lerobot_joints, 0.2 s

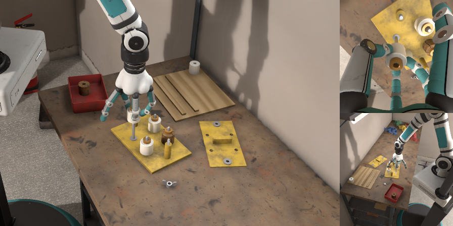R joints -12 22 129 0 29 54, 454 83 121, 0 0 -100, 74 -68 0, 32, tips 0 -23 146, 89 -29 145, 14 19 146, -15 20 147, -90 -29 145. Torso joints 749. Base. Camera 583 -946 948, -2 78 -62, 100 7 7
{"j1.pos": -11.7, "j2.pos": 22.3, "j3.pos": 128.6, "j4.pos": 0.0, "j5.pos": 28.9, "j6.pos": 54.2, "grip.pos": 20, "thumb_x.pos": 0.0, "thumb_y.pos": -23.5, "thumb_z.pos": 146.4, "index_x.pos": 89.3, "index_y.pos": -28.9, "index_z.pos": 145.4, "middle_x.pos": 14.1, "middle_y.pos": 19.4, "middle_z.pos": 146.0, "ring_x.pos": -14.8, "ring_y.pos": 20.1, "ring_z.pos": 146.6, "little_x.pos": -89.8, "little_y.pos": -29.4, "little_z.pos": 144.6, "t1.pos": 749.1, "forward.pos": 0.0, "left.pos": 0.0, "turn_left.pos": 0.0}

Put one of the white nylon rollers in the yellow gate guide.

{"j1.pos": -11.7, "j2.pos": 24.4, "j3.pos": 128.4, "j4.pos": -0.1, "j5.pos": 27.1, "j6.pos": 54.8, "grip.pos": 11, "thumb_x.pos": 0.0, "thumb_y.pos": -2.6, "thumb_z.pos": 134.5, "index_x.pos": 89.2, "index_y.pos": -28.7, "index_z.pos": 145.5, "middle_x.pos": 3.5, "middle_y.pos": 4.5, "middle_z.pos": 136.4, "ring_x.pos": -3.5, "ring_y.pos": 3.3, "ring_z.pos": 136.6, "little_x.pos": -89.5, "little_y.pos": -29.2, "little_z.pos": 144.8, "t1.pos": 749.1, "forward.pos": 0.0, "left.pos": 0.1, "turn_left.pos": 0.0}
